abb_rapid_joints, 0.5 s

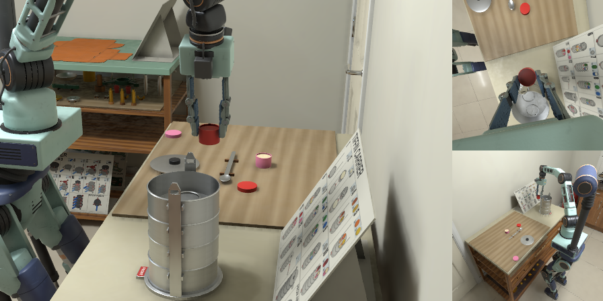R joints 42 37 19 64 0 87 -117, 530 -248 1134, -1 21 -98, 100 2 0, 42. Torso joints 387. Base. Camera 748 -1457 1552, -14 92 -36, 99 16 2
MoveAbsJ [42.2,36.9,19.1,64.0,-0.5,86.5,-117.2], vmax, fine, tool0;
g_MoveTo 41.8;
Set_torso [386.9];
Set_base [0.0,0.0,0.0];

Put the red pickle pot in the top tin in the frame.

MoveAbsJ [47.0,43.7,17.5,47.2,-2.1,97.8,-124.7], vmax, fine, tool0;
g_MoveTo 37.7;
Set_base [-0.1,0.0,0.0];
